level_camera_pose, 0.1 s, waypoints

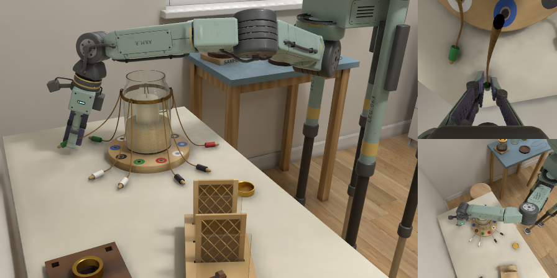R -331 484 969, -32 95 -4, 12 0 -99, 13. Base. Camera 522, 1 44 90, 100 -2 0
R417621492468595496512500401013 B500500500

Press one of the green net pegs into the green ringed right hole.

R425617487478597492534500406007 B500499500
